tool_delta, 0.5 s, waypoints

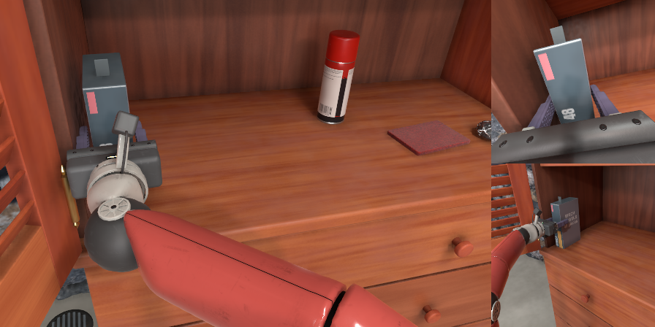R -183 316 541, -30 0 95, 95 -1 30, 64. Camera 454, 2 56 83, 100 -4 0

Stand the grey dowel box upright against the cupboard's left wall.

R495504445501500501501
